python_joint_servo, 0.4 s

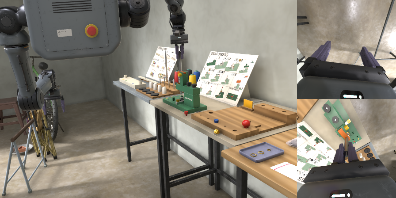R joints 144 9 133 118 23 28 159, 346 -515 1082, -1 0 -100, 21 98 0, 15. L joints 6 0 -4 95 2 -101 2, 469 220 821, 0 0 -100, 0 100 0, 94. Torso joints 479. Base. Camera -1126 -71 1268, 95 -16 -26, -19 -98 -7
right.servo_j([2.506, 0.156, 2.319, 2.068, 0.405, 0.489, 2.775])
right.gripper.move(0.015)
left.servo_j([0.113, 0.000, -0.074, 1.657, 0.043, -1.770, 0.031])
left.gripper.move(0.094)
torso.move(0.479)
base.move(0.000, 0.000, 0.000)

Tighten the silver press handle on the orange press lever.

right.servo_j([2.507, 0.156, 2.320, 2.068, 0.403, 0.489, 2.790])
right.gripper.move(0.026)
